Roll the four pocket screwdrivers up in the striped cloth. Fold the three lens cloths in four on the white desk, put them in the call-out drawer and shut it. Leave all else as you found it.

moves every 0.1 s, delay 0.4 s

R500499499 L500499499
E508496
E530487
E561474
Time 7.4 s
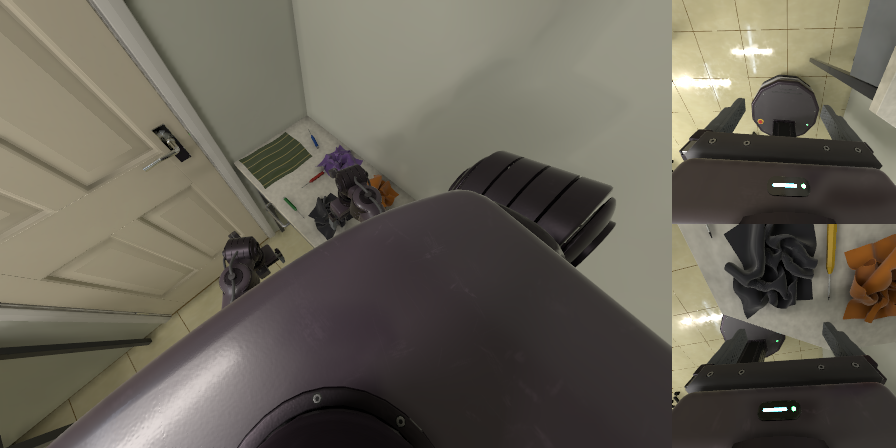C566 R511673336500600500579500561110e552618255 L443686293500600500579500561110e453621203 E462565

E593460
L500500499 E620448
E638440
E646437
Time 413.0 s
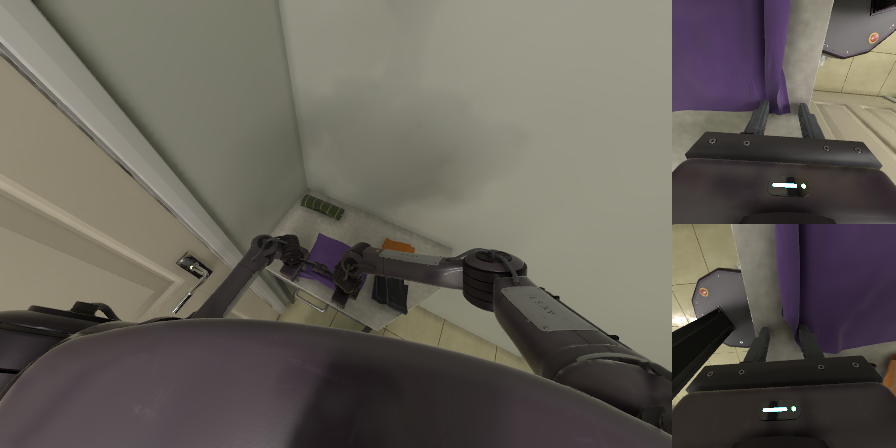C558 R508704305498600503547499588042e571597283 L467703326502600500453500412042e427620255 E509557

hold
hold
hold
hold
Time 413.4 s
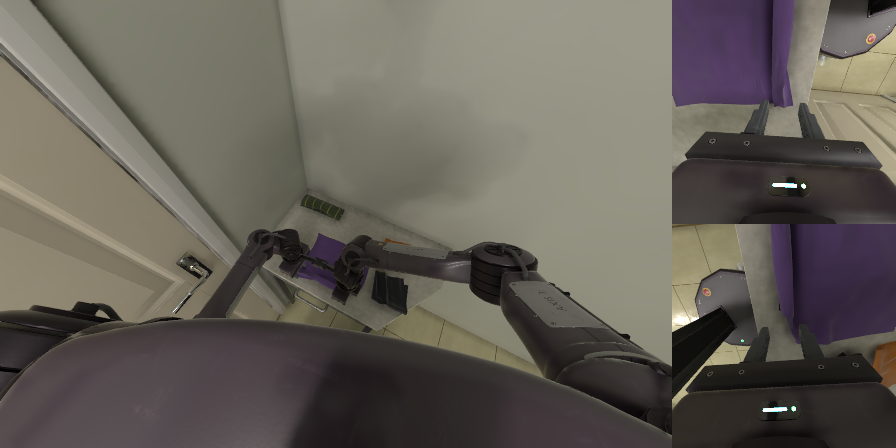C558 R508698306498600503547499588042e574594285 L467698326502600500453500412042e430621254 E509557

R501500499 L502499498
hold
R501500499 L502499499
hold
hold
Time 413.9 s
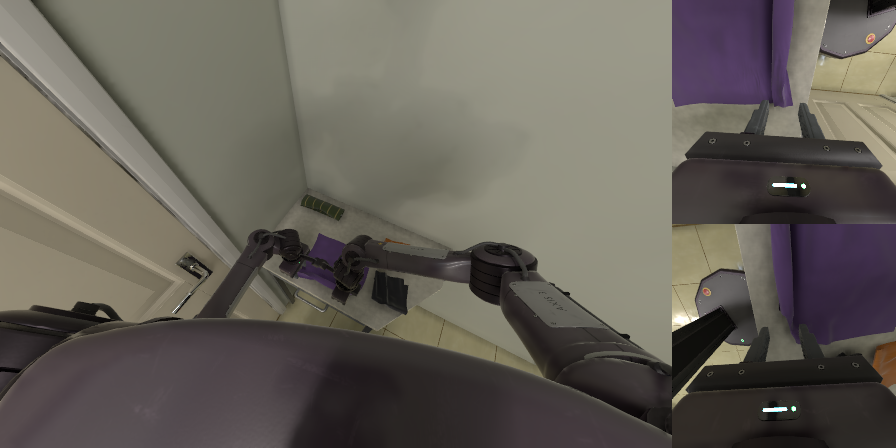C558 R508698306498600502547499588042e574594285 L467698326501600499453500412042e430621254 E509557

hold
R516501511500499500500 L507501515
R531502523499498500504 L513502531500499501504
R538502529499498499500 L516502538501498502500
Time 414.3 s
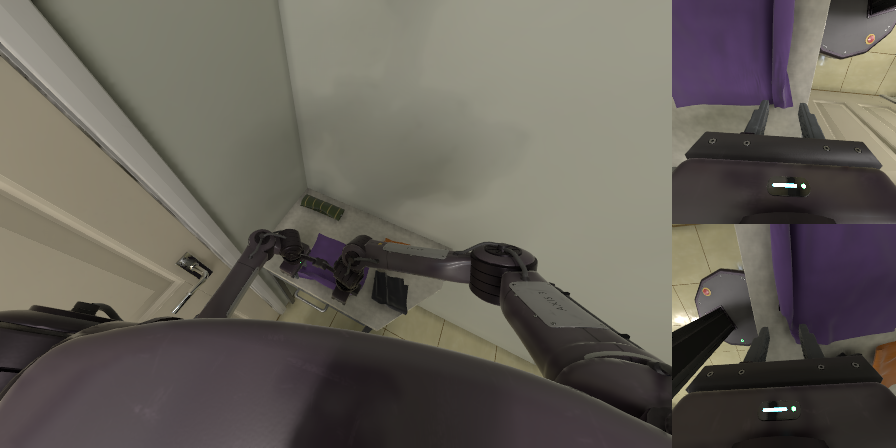C558 R508698306498600502547499588042e574594285 L468698326501600499453500412042e430621254 E509557

R536502527 L516503535
R521501515 L509501521
hold
R499498498
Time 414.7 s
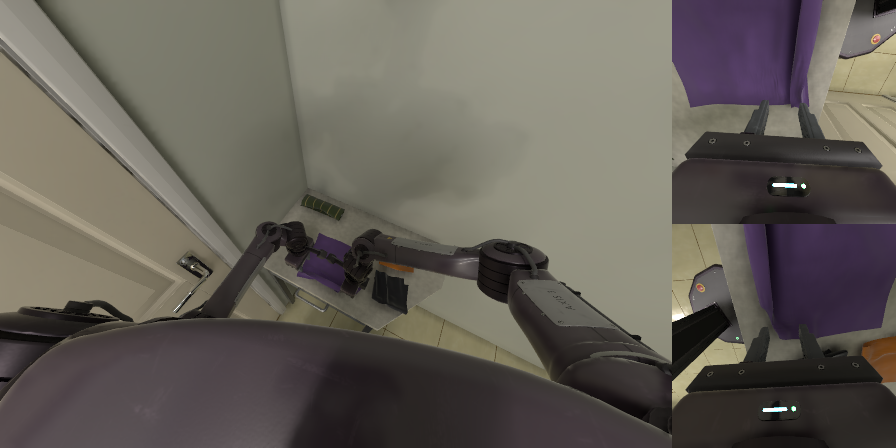C558 R517699313498600501545499589042e577593285 L471699336501600499454500411042e433620261 E509557

hold
hold
hold
hold
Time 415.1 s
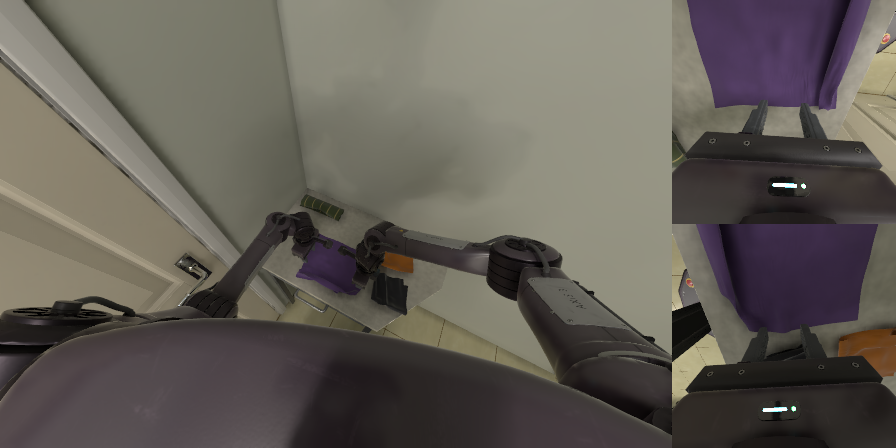C558 R524699318499600501545499589046e580591284 L474699342500600500454500411046e436618270 E509557

hold
hold
hold
hold
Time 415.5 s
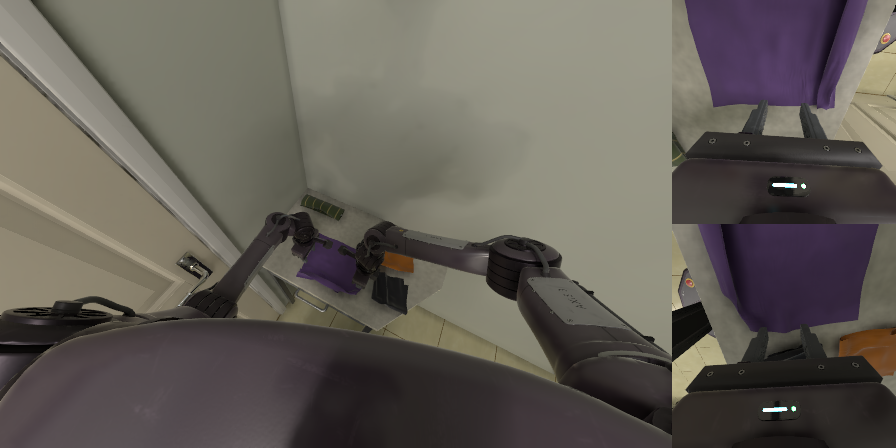C558 R524699318499600501545499589046e580591285 L474699343500600500454500411046e436618270 E509557

hold
hold
hold
L499499499500499500500
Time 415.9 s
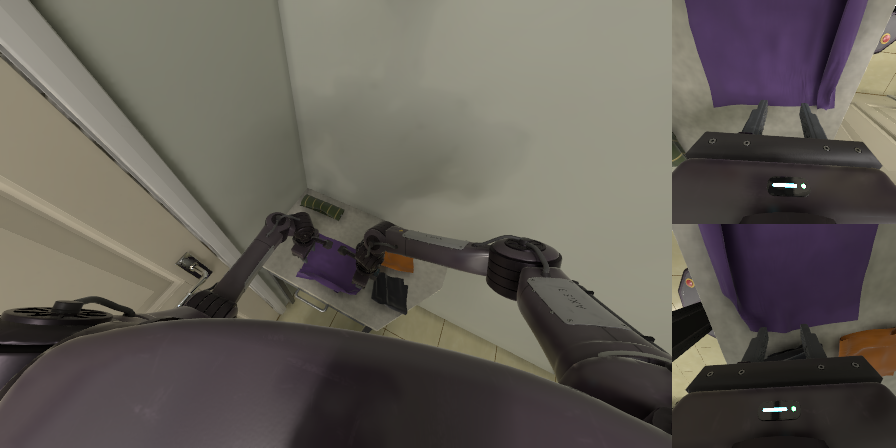C558 R524699318499600502545499589046e580591285 L474699343500600500454500411046e436618270 E509557

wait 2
R500504499500499500500 L501504498
R501509499 L500509498500499500500
R501511499499499501500 L499511498
R500510500499499501500 L499509499500499500500
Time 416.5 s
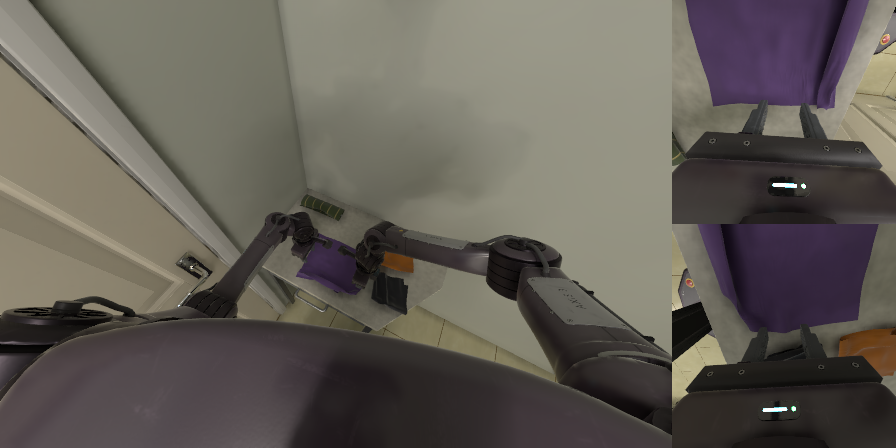C558 R524699318499600501545499589046e580591285 L474699343500600500455500411046e436618270 E509557

R500508499500499500500 L499507499
R500505498 L500505499
R500504499 L500504498
R500503499 L500503499
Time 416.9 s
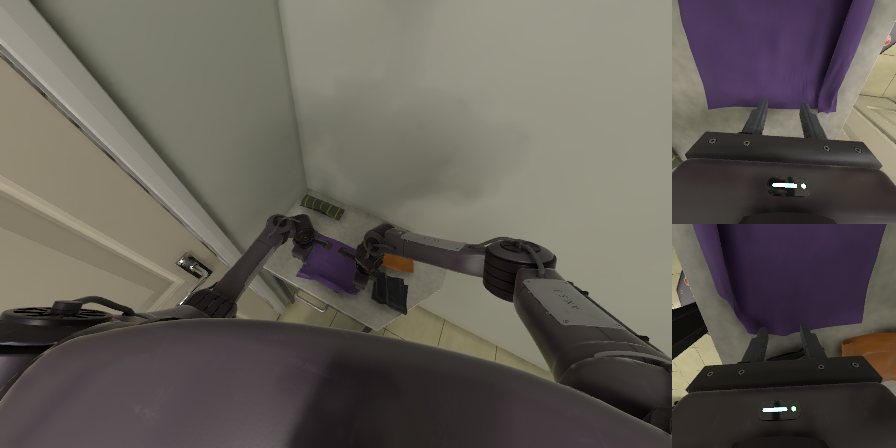C558 R524703318498600501544500590046e579592285 L474703342500600500456500410046e436618271 E509557

R501502499
hold
hold
R501500499500500500494 L500500499500500500494
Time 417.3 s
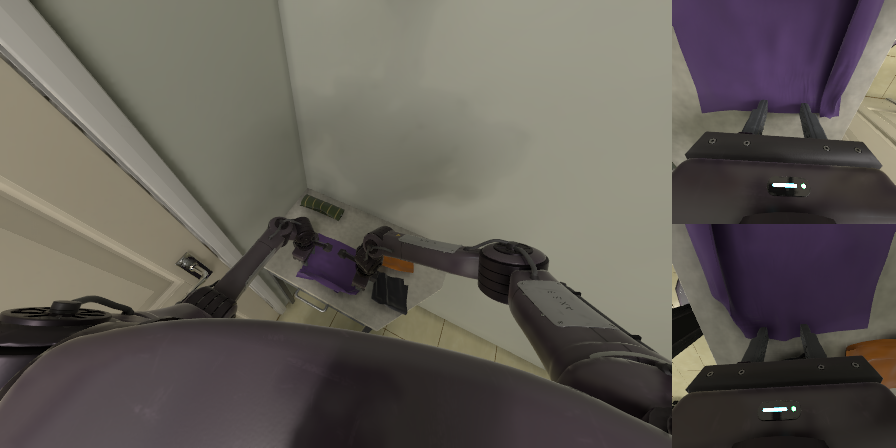C558 R524706318498600501543500590046e577593284 L474706342500600500457500410046e436618272 E509557

hold
hold
hold
hold
hold
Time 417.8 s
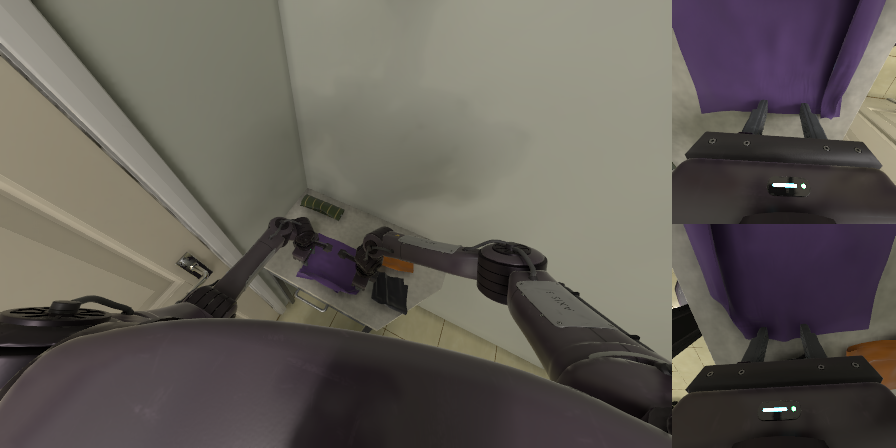C558 R524706318498600501543500590046e577593285 L474706343500600500456500410046e436618272 E509557

R500501499500500500494 L500500498500500500494
hold
hold
hold
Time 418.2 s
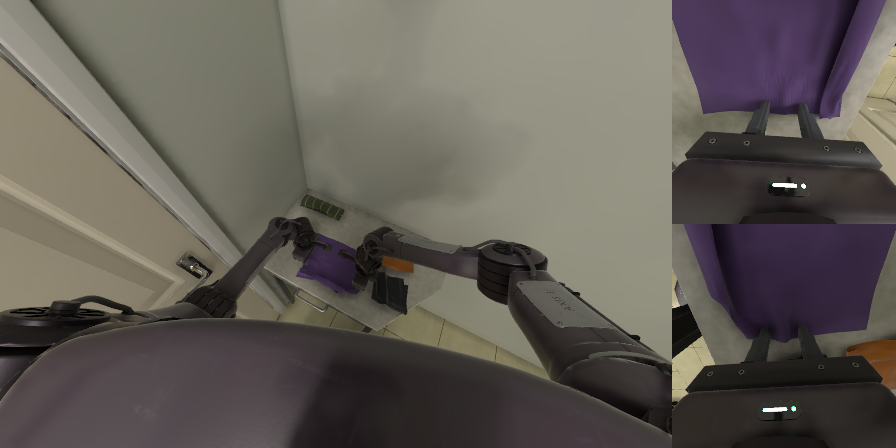C558 R524706318498600501543500590040e577593284 L474706343500600500456500410040e435618272 E509557

R501500499500500500494 L500500499500500500494
hold
hold
hold
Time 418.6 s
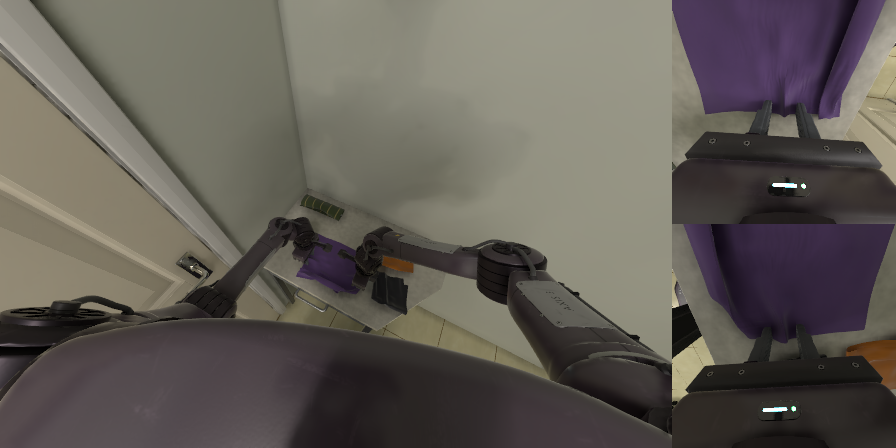C558 R524706319498600501543500590034e577593285 L474706342500600500457500410034e435618272 E509557

R500501499500500500494 L500500499500500500494
hold
hold
hold
R500500499500500500494 L500500499500500500494
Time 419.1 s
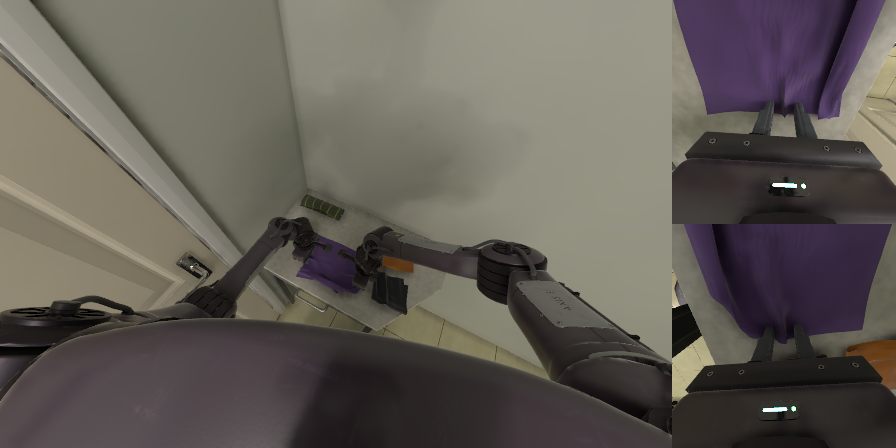C558 R524706318498600501543500590029e577593285 L474706342500600500456500410028e435618272 E509557

hold
hold
hold
R501501499500500501494 L500500499500500500494
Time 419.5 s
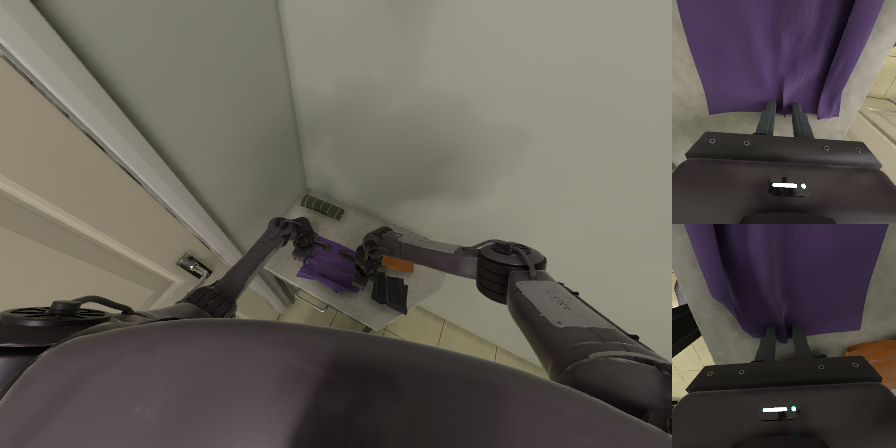C558 R524706319499600501543500590017e576593285 L474706342500600500456500410017e435618272 E509557

hold
hold
hold
R501501498500500500496 L500500499500500501497
L500500499500500501504
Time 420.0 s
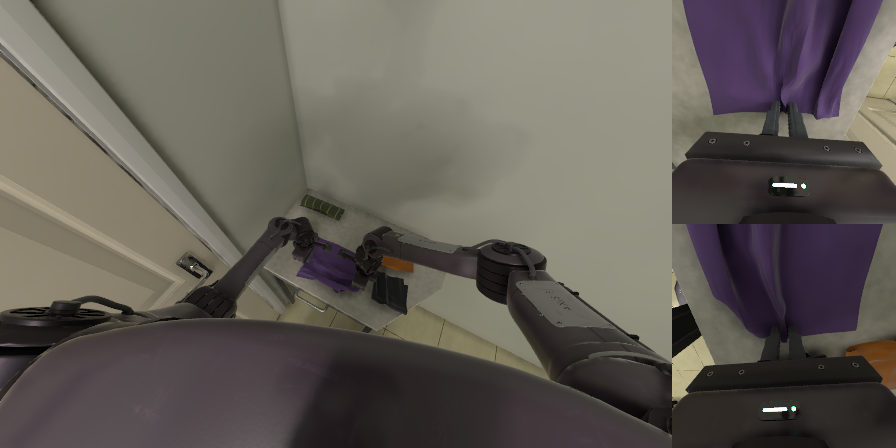C558 R524706319498600501543500590011e577593285 L474706342500600500456500410011e435618272 E509557

hold
hold
R500501499500500500495 L500500499500500500490
hold
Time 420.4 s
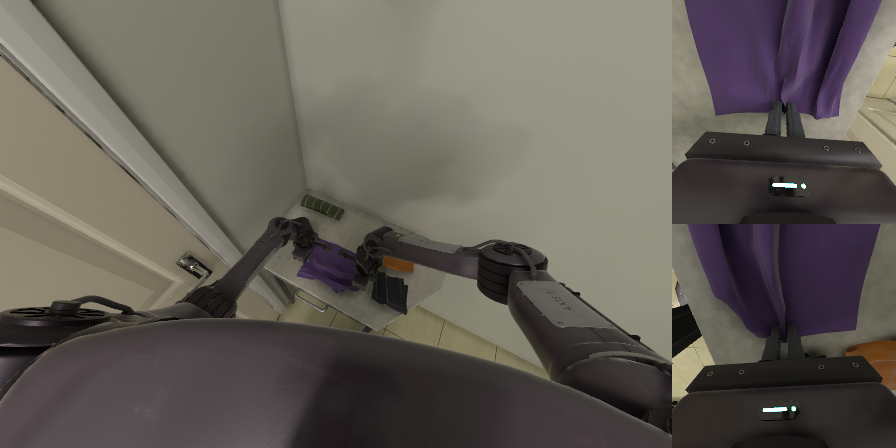C558 R524706319498600501543500590010e577593284 L474706342500600500456500410007e436618272 E509557

hold
hold
hold
hold
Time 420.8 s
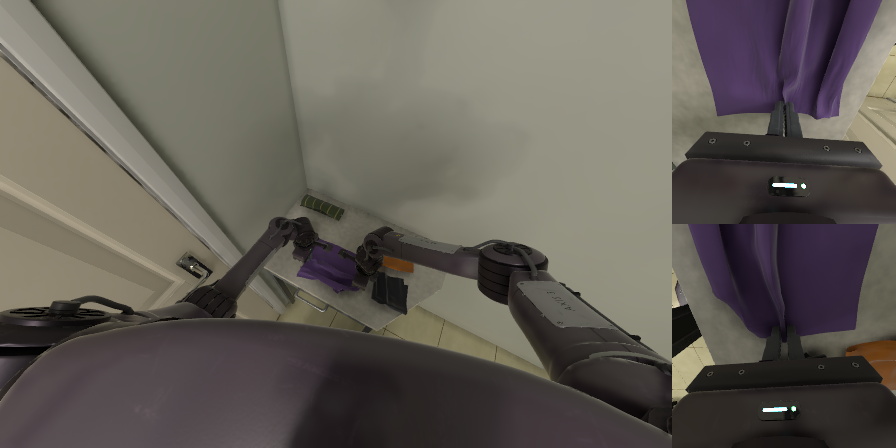C558 R524706319498600501543500590009e577593284 L474706343499600500456500410002e436618272 E509557

R501499499 L501499499
R502493500501500501500e505494502 L501493500500499498500
R502486502502500503500e513491502 L502486502499499497500
R502482502502500504500 L502482503499500497500
R503482503502501504500 L503482504499501497500
R506482508504501501500 L506482510502501496500
R508482512507501498500 L509481516506501496500
R508481515508502496500 L510480518508502496500
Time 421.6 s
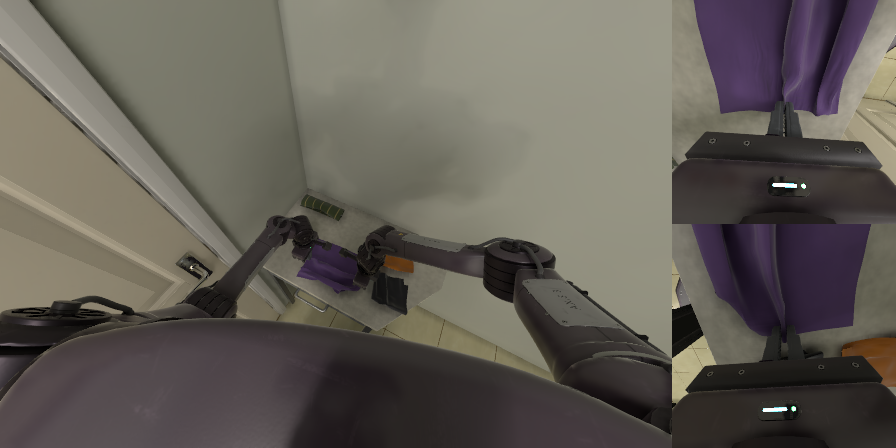C558 R525703319496600502543500591008e580591284 L474703343502600499457500410002e436618271 E509557

R508480515508502496500 L510480518509502496500
R508481514508502496500 L510481518509502496500e499499501
R508481514509502496500 L510481517509502496500
R506482509510502495500 L509482513509502495500
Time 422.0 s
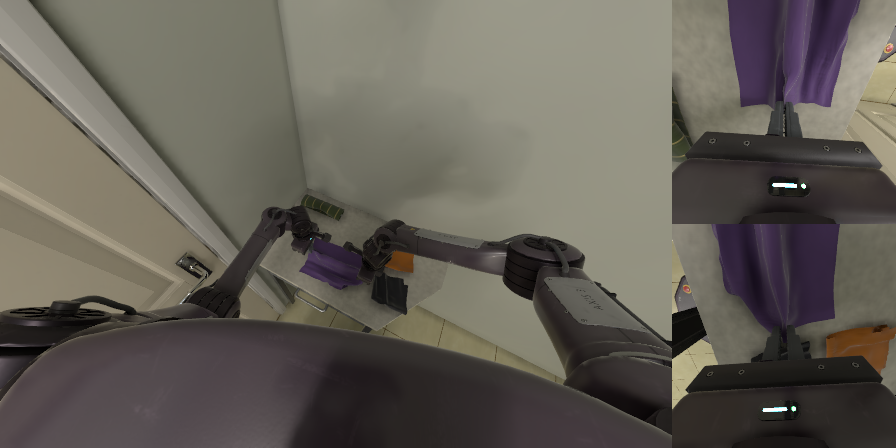C558 R527695323495599509544494590008e587587284 L476695348507600502456505410002e437618272 E509557

R505484504510503494500 L507484509510503494500
R504485501510504494500 L507485508511504494500
R503485501511504494500e497496504 L507484507511504494500
R503485502511504493500 L507484508510504493500
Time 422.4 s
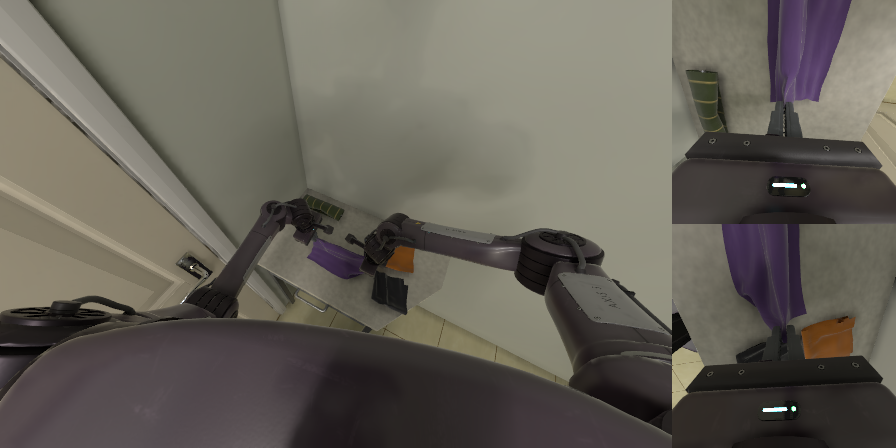C558 R530687330501598521546481587008e590584285 L481687356514598515454520414002e436618272 E509557

R503485502510503494500 L507486507510504494500
R502491500506502497500 L504491505
R501497499 L502496500502501499500
hold
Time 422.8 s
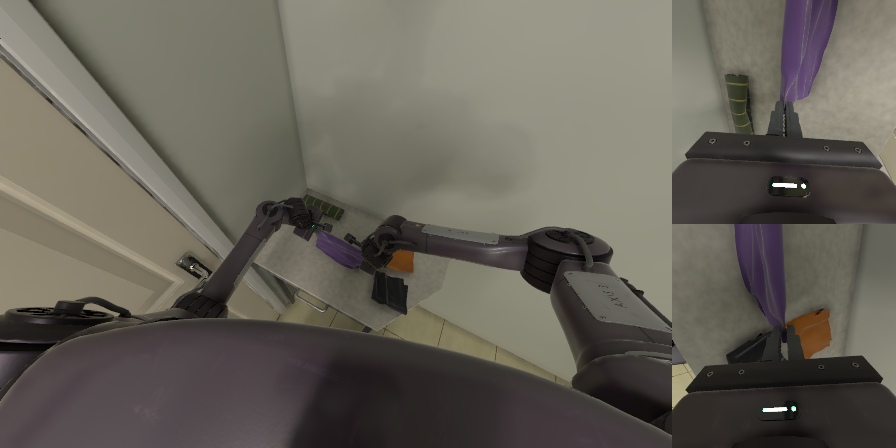C558 R532680331511593536548463580008e591582285 L484680360523593529452537421002e431618269 E509557

hold
hold
R500499499
hold
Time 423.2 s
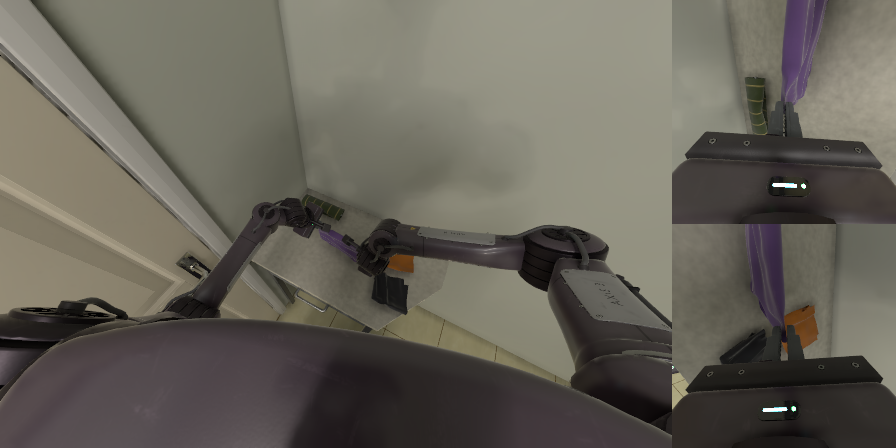C558 R533676332518588544548453574008e590582286 L486676363530588536451547426002e428618267 E509557

hold
hold
hold
hold
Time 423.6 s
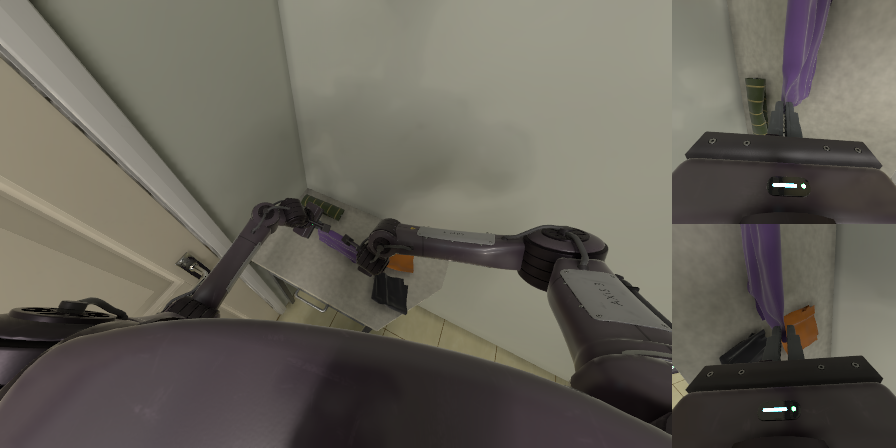C558 R533676332517588544548453574008e590582286 L486676363530588536451547426002e428618267 E509557

hold
hold
hold
hold
